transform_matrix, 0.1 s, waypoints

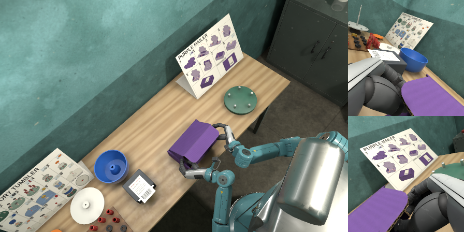R 523 -105 911, 86 29 -42, 32 -95 0, 20, tips 15 30 124, 21 65 126, 4 66 126. L 529 105 915, 87 -27 -41, -30 -95 0, 0, tips 16 -39 125, 21 -54 126, 4 -53 125. Base. Camera 240 305 2067, 38 -27 -89, -74 -66 -11
right matrix: 0.398 0.319 0.860 0.523 0.132 -0.948 0.291 -0.105 0.908 -0.003 -0.420 0.911; gripper: 0.020; thumb: 0.015 0.030 0.124; index: 0.021 0.065 0.126; middle: 0.004 0.066 0.126
left matrix: 0.394 -0.302 0.868 0.529 -0.126 -0.953 -0.274 0.105 0.910 -0.001 -0.414 0.915; gripper: 0.000; thumb: 0.016 -0.039 0.125; index: 0.021 -0.054 0.126; middle: 0.004 -0.053 0.125
base: 0.000 0.000 0.000

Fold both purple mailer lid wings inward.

right matrix: 0.406 0.309 0.860 0.499 0.134 -0.951 0.278 -0.111 0.904 0.003 -0.428 0.912; gripper: 0.019; index: 0.021 0.063 0.126; middle: 0.004 0.064 0.126
left matrix: 0.399 -0.304 0.865 0.530 -0.129 -0.953 -0.275 0.105 0.908 -0.002 -0.420 0.913; thumb: 0.016 -0.044 0.124; index: 0.021 -0.049 0.124; middle: 0.005 -0.052 0.124
